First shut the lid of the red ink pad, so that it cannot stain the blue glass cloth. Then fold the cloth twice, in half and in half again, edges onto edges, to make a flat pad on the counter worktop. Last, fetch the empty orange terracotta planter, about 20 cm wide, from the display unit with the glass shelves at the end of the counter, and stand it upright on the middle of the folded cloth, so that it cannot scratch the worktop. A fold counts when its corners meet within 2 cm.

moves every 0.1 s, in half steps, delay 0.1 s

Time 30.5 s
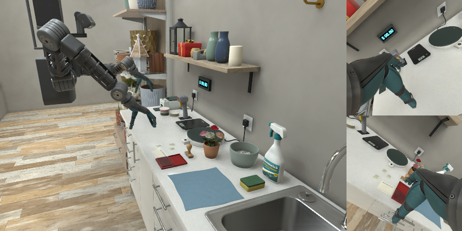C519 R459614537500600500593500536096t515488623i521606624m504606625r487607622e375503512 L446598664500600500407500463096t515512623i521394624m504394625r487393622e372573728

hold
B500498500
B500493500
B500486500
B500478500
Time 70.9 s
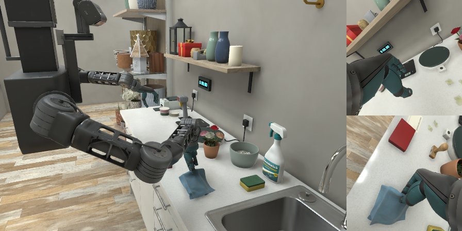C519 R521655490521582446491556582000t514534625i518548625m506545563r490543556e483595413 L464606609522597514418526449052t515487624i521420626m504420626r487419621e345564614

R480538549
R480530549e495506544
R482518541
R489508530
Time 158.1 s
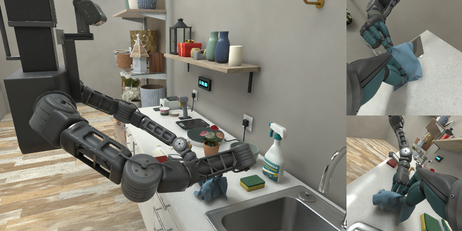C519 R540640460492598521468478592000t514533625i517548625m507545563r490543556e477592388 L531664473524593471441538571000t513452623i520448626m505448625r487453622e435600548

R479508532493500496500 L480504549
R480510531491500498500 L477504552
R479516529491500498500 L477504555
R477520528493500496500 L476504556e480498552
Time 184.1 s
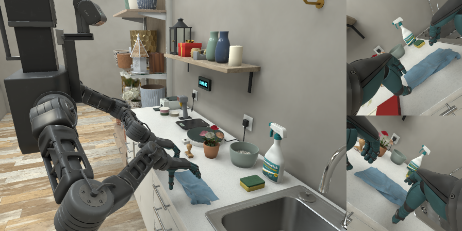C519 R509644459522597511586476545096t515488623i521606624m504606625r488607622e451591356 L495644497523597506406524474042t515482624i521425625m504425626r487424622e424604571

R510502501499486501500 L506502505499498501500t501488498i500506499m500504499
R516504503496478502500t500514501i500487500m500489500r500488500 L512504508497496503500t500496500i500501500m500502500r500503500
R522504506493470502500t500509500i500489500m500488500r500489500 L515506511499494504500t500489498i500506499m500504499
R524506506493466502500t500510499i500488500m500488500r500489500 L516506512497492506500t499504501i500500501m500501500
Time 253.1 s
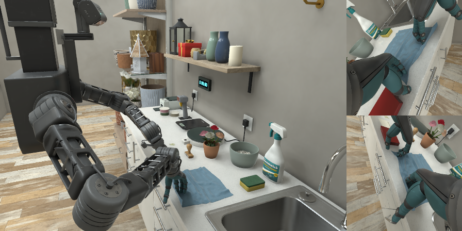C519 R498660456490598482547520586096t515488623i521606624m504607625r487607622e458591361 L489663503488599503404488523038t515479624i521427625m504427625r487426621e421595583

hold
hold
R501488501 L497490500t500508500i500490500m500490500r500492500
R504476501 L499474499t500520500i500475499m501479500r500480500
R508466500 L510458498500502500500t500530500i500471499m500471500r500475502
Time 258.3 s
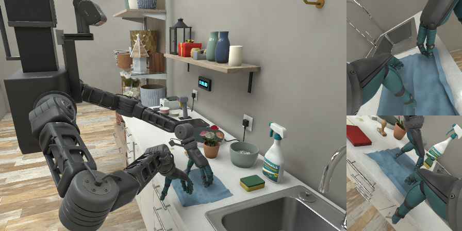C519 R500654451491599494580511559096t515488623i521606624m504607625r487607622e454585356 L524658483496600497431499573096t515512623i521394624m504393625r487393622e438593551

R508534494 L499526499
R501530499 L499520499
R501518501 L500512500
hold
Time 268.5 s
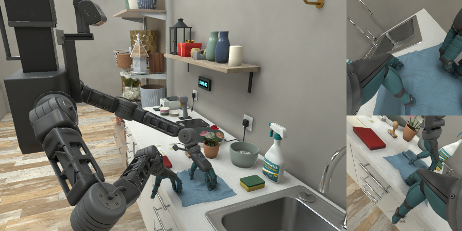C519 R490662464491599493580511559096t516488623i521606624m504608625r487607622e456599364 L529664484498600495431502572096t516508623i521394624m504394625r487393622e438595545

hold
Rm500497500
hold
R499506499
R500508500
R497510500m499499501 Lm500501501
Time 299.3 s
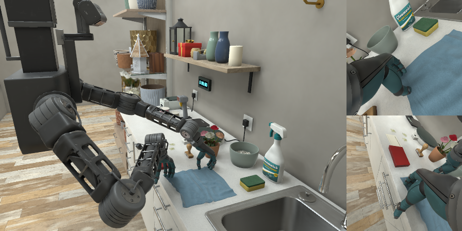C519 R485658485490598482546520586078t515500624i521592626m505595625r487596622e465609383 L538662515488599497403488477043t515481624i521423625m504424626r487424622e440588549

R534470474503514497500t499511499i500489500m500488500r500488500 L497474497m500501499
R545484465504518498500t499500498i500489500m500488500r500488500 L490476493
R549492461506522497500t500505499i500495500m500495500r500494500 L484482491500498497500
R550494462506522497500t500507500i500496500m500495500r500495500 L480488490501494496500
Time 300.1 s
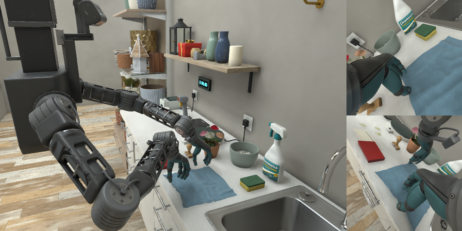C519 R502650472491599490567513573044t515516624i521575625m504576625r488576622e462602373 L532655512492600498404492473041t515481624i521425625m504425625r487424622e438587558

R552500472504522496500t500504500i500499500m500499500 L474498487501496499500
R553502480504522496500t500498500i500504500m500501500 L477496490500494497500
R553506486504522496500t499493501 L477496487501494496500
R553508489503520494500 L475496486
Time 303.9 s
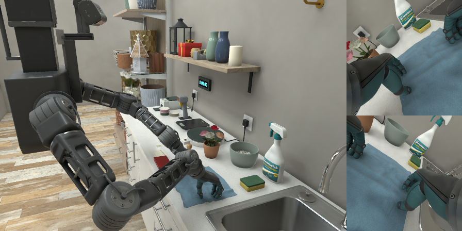C519 R535664461500600500593501536040t516519625i521575626m504575626r488576622e462607377 L518663505500600500407500464041t514482625i521425626m504425625r487424622e435592562

Rt499505500i500493500m500494500r500495500 Li500506500m500505500r500506499
Rt499505500i500493500m500494500r500495500 Lt500496500i500506500m500505500r500506499
Rt500505500i500493500m500494500r500495500 Li500506500m500505500r500506500
R496510499t500505500i500493500m500494500r500495500 Lt500497500i500506500m500505500
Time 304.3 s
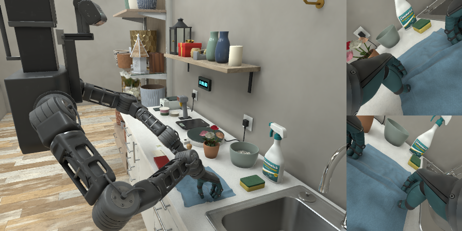C519 R535664461500600500593500536029t515523625i521567626m504568626r488570622e462607377 L518663505500600500407500464029t515475624i521431626m504431625r487432621e435592562

Rt500506500i500493500m500494500r500495500 L494510500t500496500i500506500m500505500r500505500
Rt500506500i500493500m500494500r500495500 Lt500496500i500506500m500505500r500505500
Rt500506499i499492499m500494499r500495500 Lt500496500i500506500m500505500r500505500
Rt500506499i499492499m500494499r500495500 L493510499t500496500i500506500m500505500r500505500
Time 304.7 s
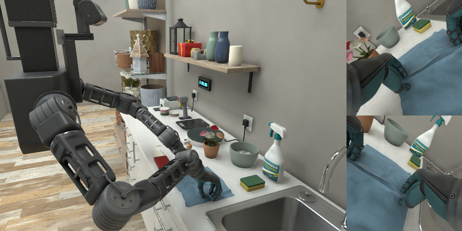C519 R535664461500600500593500536015t515529625i522559626m504561626r488563622e462607377 L518663505500600500407500464019t515472624i521438626m504437625r487439622e435592562

Rt500505500i500493499m500495500r500495500 Lt500496500i500506500m500505500r500505500
Rt500504500i500495499m500496500r500495500 Lt500496500i500506500m500505500r500505500
Rt500504500i500495499m500495500r500495500 Lt500495500i500506500m500505500r500505500
Rt500505500m500495500r500495500 Lt500495500i500506499m500505500r500506500
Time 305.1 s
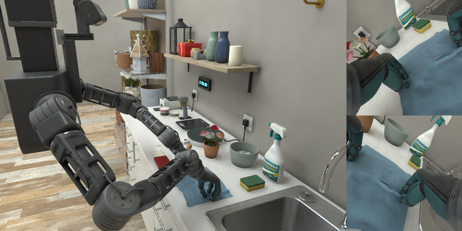C519 R535664461500600500593501536002t515534624i521550625m504554625r488557622e462607377 L518663505500600500407500464008t515467624i521445626m504444625r487445622e435592562

Rt500501500m500495500r500494500 Lt500495500i500506498m500505500r500506500
Rt500502500i500499500m500499500r500493500 Lt500495500m500505500r500505500
R496508499t501514496i499492497m500497498 Lt500499500m500505500
Rt503525490i498486494m501494496 Lt501493498i499503499m500502499
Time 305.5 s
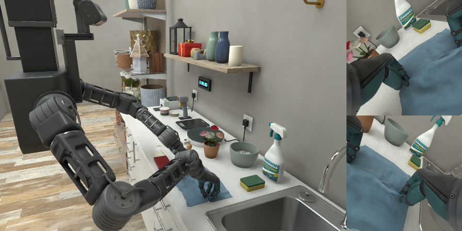C519 R535664461499600500593501536000t515535625i521549625m504550626r487550622e462607377 L518663505500600500407500464000t515464625i522450625m504449626r487452622e435592562

Rt504533485i498481491m501491495 L494510500t502480493i498510496m500505497
R496510499t504533485 Lt503470487i498516493m501507495
Lt504467484i498519491m501509495
Ri497481491
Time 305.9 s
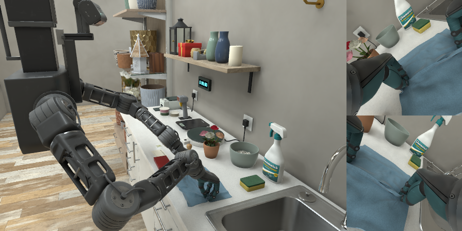C519 R534664461499600500593501536000t513538624i522548625m504549625r487547622e462607377 L518663505500600500407500464000t514463625i520450625m504451625r487453622e435592562

hold
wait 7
R494486503499500501500 L492486506500500503500
R490462508499500504500 L489462509500500506500
R488434513497500506500m501491495 L486434512499500507500
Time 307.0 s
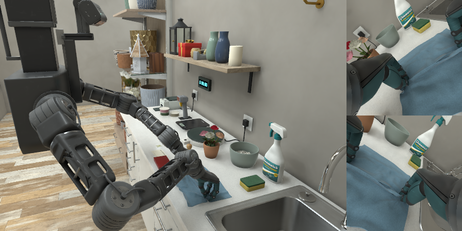C519 R534663461499600499593501536000t513538624i521549625m504549625r487547622e462607377 L517663505499600500407499464000t515462624i521450626m504451625r487453622e435591563

R487418515496500507500 L486418512498500509500e500458533
R479414511496498510500 L479414505496500510500
R470418500495498512500t506531485 L470416500495500512500
R461422489494500513500m503491496 L461422489494500513500
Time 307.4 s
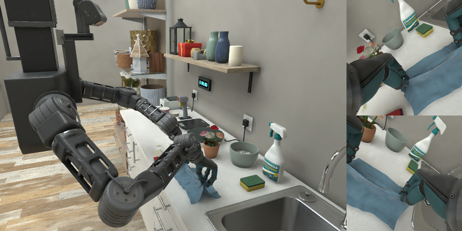C519 R530647464494600497593507536000t513538624i521549625m502549624r487547622e465603377 L514647508493600498407493464000t515462624i521450626m504452624r487453622e435584569

R452430481494500513500 L452430484495500514500
R441448476494500513500 L441448476496500513500e498476514
R428468470495500512500 L428466470495500512500
R419486467496500510500 L419484467496500510500
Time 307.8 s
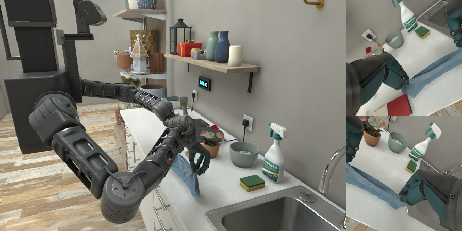C519 R520632461485599493592517536000t513538624i521549625m505550625r487547622e466597374 L503632504484599494408483465000t515462624i521450626m504452624r487453622e434579573

R418496466498500509500e474472452 L418496466498500509500
R421500469498500509500e474470455 L422502467498500509500
R428500470497500506500e472468456 L428500470
R442502477497500506500 L442500477499500504500
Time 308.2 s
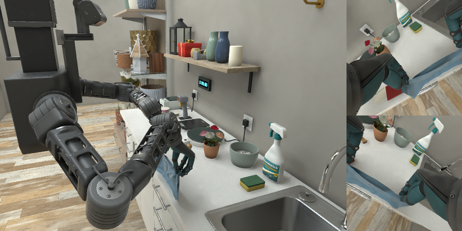C519 R503630454479597491591523535000t513538624i521549625m505550625r487547622e461592364 L486630497478597492409477465000t515462624i521450626m504452624r487453622e433580575

R458502484 L457502482499500504500
R480500493 L478502491499500504500
R493500496
hold
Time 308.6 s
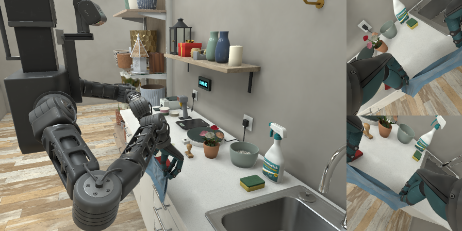C519 R493630450477597490590525535000t513538624i521549625m505550626r487547622e457587359 L476630493476597491410474465000t515462624i521450626m504452624r487453622e432581575

hold
R501500501499500501500
hold
hold
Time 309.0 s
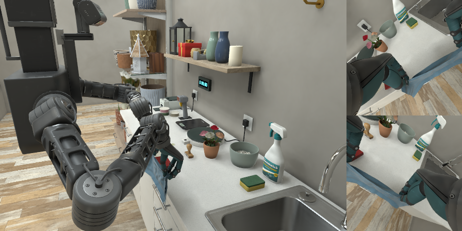C519 R493630450476597490590526535000t513538624i521549625m505550626r487547622e457588359 L476630493475597491410474465000t515462624i521450626m504452624r487453622e432581575

hold
hold
hold
hold
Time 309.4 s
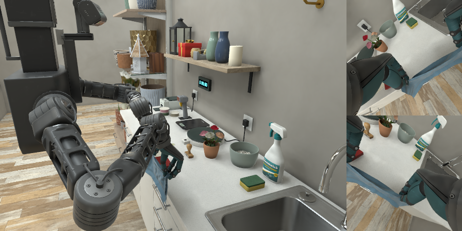C519 R493630450476596490590526535000t513538624i521549625m505550626r487547622e457588359 L476630493476597491410474465000t515462624i521450626m504452624r487453622e432581575

hold
hold
hold
hold
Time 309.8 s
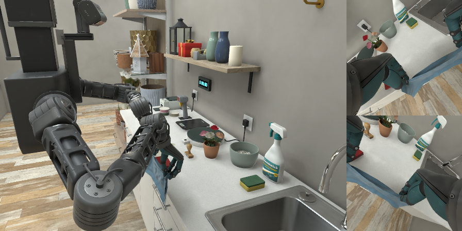C519 R493630450476596490590526535000t513538624i521549625m505550626r487547622e457588359 L476630494476597491410474465000t515462624i521450626m504452624r487453622e432581575

hold
hold
hold
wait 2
R497516497500500503500 L497514497499498501500
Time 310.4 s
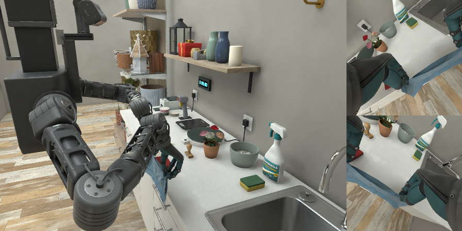C519 R493630450476596490590526535000t513538624i521549625m505550626r487547622e457588359 L476630494476597491410474465000t515462624i521450626m504452624r487453622e432581575

R494534497499500504500 L493532496499498504500
R491550498499500507500 L491550495497498506500
R496556499499500507500 L496558496496500507500e494522497
R510556504498500509500 L510556504496500507500
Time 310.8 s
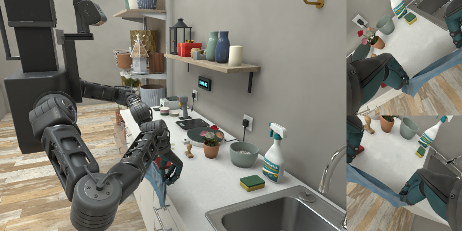C519 R492638450472595489589530535000t513538624i521549625m505550626r487547622e456589359 L475637493472596489411471465000t515462624i521449626m504452624r487453622e432585574

R525550512496500510500 L526550510495500509500
R542534519496500510500 L543534518496500510500
R555518523495500509500 L555518523496500510500
R562512524495500509500 L559512524495500509500t504469485
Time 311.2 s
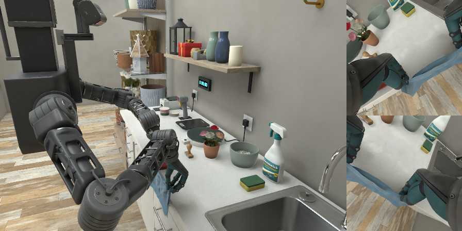C519 R497647452465593487586537534000t513538624i521549625m505550626r487547622e458596364 L481647495466593487414463466000t515462624i521449626m504452624r487453622e431588573

R559518524496500507500 L559516524496500507500
R555522523497500506500 L555522523497500506500
R553522521497500506500 L555524523497500506500e510500480
R555524523497500506500 L556524524497500506500e513496477
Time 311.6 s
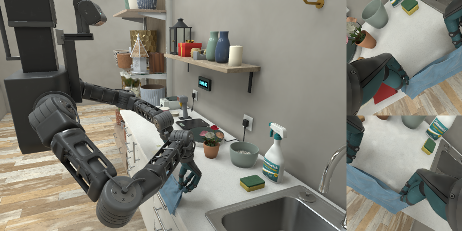C519 R510651457460590484584543533000t513538624i521549625m505550626r487547622e465602375 L493650500460590484416457467000t515461624i521449626m504452624r487453622e432589570

R556526524 L556524521
R556526521499500501500 L553526521499498501500
R553524521497500503500 L553526521497498503500
R555520523 L555520523
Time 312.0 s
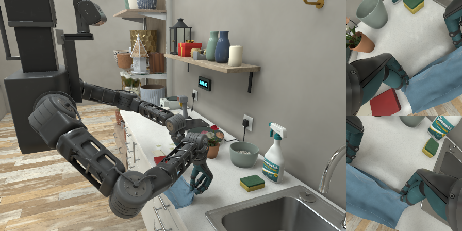C519 R522656461457588483582547532000t513538624i521549625m505550626r487547622e470604386 L505656504457589483418454467000t515461624i521449626m504452624r487453622e435589564

R556516524500500500500 L556516524500500500500
R556514521500500500500 L556512521
R552510520 L553510519500500500500
R542506516 L543508518
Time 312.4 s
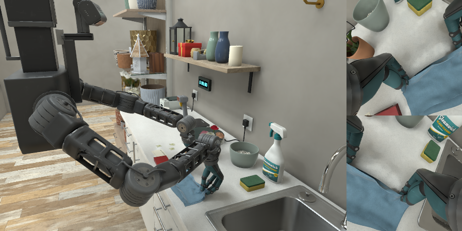C519 R533660466455588482582548532000t513538624i521549625m505550626r487547622e474605397 L517659509456588482418453467000t515461624i521449626m504452624r487453622e438589555

R529504513 L529506513
R515504508 L513502506
L504500501
hold
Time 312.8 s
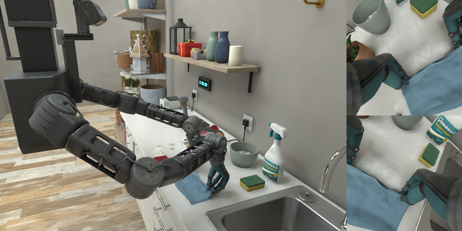C519 R539661468456588483582548532000t513538624i521549625m505550626r487547622e477604404 L522660511456588482418453468000t515461624i521449626m504452624r487453622e440588547

hold
hold
R500502500t505530486i497481491 L501504501501500501500m501507496
R503504500500500503500t503514495i499497498m499504500r499511503 L503506503500502503500t503482492i499508496m501498499r499492501
R504504501t501481503i500528504m498531503r498531504 L504504501t501507500i500487501m500482502r499476502
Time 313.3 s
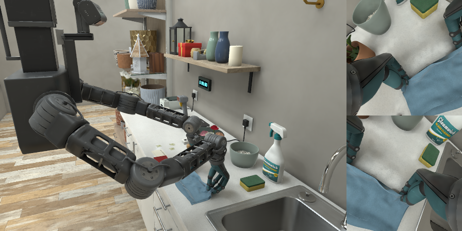C519 R539661468456588483582548532000t513538624i522549625m505550626r487547622e477604404 L522660511456588483418452467000t515461624i521449626m504452624r487453622e441588546

R506500503t502460502i501546502m499543501r498547501 L506502503t500523500i500473500m500471501r500467501
R507498504501500499500t503456500i500545500m500542498r500541497 L507498504501500499500t500529501r501480499
R510500504501500496500t501469497i500531497m500531497r501528496 L512496505501500496500t500521500i500483499r502493498
R512506505501500493500i499524495m500522497r501518496 L516494506504500493500t500508500i500491499m500493500r501496498
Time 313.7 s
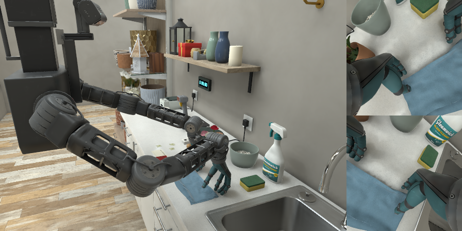C519 R541659469456588483582547532068t516501626i521581629m504588626r486591624e478603406 L524660512456588483418453468043t515483625i521425626m504424626r487423623e441587544

R516502506504500490500i499522495m500519498r502514496 L519490509505500488500r500495499
R519494506506500484500i499523493m500517498r502510497 L519482509508500483500i500498500
R519482506509500478500i500522491m500514498r501500500 L519472509509500475500e497488548
R512464505513500471500i501504498m500503500r500496502 L513458506511500470500
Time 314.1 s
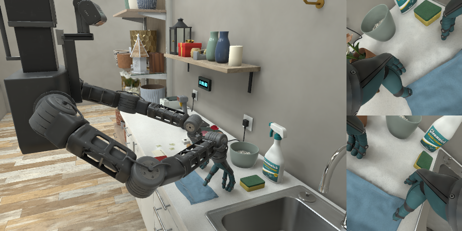C519 R545658471466593486586537534096t515492624i520603625m504609624r488607620e477603405 L528658514465593487414463466053t515487624i521419625m504420626r487419621e441586546

R504450501514498470500i501497501m500493502r499495502e487494443 L503450503513500468500
R490460502510484477500i501494502m500491502 L483458504510504474500
R481476507508472485500m500493501 L469470507506510481500
R478484512507464493500r500499500 L462476512505514486500
